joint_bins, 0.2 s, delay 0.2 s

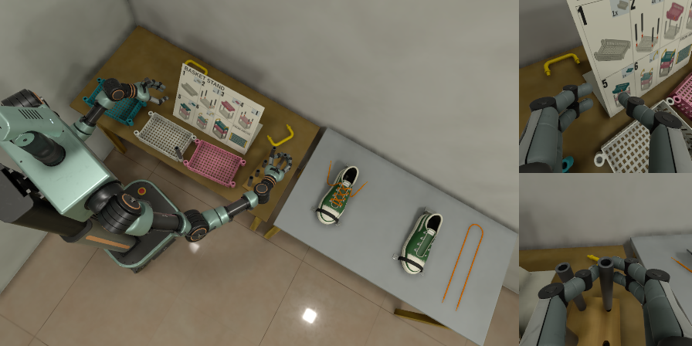R joints 22 26 57 92 -30 15, 721 -406 149, 92 25 -31, 26 -97 0, 12, tips 0 -14 144, 12 14 146, -12 15 146. L joints -9 1 125 17 -68 72, 519 181 191, 72 -26 -64, -34 -94 0, 34, tips 0 26 146, 12 -25 146, -12 -25 147. Torso joints 722. Base. Camera 182 -588 1607, 26 13 -96, 70 -70 9

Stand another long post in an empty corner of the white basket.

116 146 157 133 111 145 0 128 128 128 128 128 128 128 128 128 128 128 128 128 128 128 68 128 128 128 128 128 128 128 128 128 128 128 128 128
